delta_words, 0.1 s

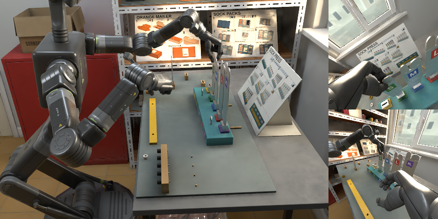R -48 545 1137, -16 82 55, 84 -18 51, 28, tips 15 25 125, 23 69 126, 6 68 126, -10 40 66, -22 39 59. L 213 550 1459, 5 99 -13, -100 5 1, 0, tips 15 -40 124, 23 -54 125, 6 -53 126, -9 -41 60, -20 -39 54. Base. Camera 807, -2 48 87, 100 4 0

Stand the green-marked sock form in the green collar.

R right 0t500500500m500500500r500500500l500500500 L down 11t502484493i499507497m499507496r500500501l500499500 B500500500
